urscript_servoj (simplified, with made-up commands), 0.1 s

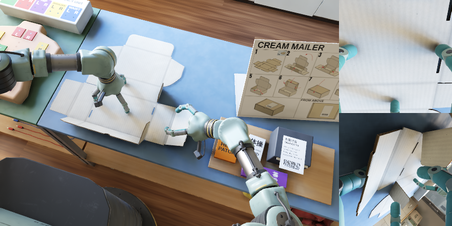R joints 50 55 -72 88 129 -54 -57, 498 -212 60, 16 73 -67, 14 66 74, 74, tips 0 -45 146, 39 22 146, -39 23 146. L joints 73 11 -98 67 104 -86 21, 550 48 16, 0 -1 -100, -45 89 0, 129, tips 0 73 146, 62 -35 146, -63 -38 146. Torso joints 347. Base. Camera 166 -278 921, 39 11 -92, 29 -96 1
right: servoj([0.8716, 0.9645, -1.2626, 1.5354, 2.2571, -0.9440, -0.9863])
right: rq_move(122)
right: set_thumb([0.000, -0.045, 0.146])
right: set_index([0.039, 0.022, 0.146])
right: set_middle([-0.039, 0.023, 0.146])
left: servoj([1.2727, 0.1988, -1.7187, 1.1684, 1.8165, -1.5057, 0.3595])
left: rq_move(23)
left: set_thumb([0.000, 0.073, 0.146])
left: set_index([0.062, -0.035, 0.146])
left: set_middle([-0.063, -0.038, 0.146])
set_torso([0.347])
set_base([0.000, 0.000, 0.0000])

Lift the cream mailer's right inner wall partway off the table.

right: servoj([0.8241, 0.9665, -1.1561, 1.5411, 2.4589, -0.9979, -1.1100])
right: set_thumb([0.000, -0.044, 0.147])
right: set_index([0.039, 0.022, 0.147])
right: set_middle([-0.038, 0.022, 0.147])
left: servoj([1.2444, 0.1857, -1.7265, 1.1422, 1.7893, -1.4797, 0.3516])
left: rq_move(50)
left: set_thumb([0.000, 0.060, 0.149])
left: set_index([0.055, -0.038, 0.148])
left: set_middle([-0.051, -0.031, 0.149])
set_base([0.000, 0.000, 0.0002])
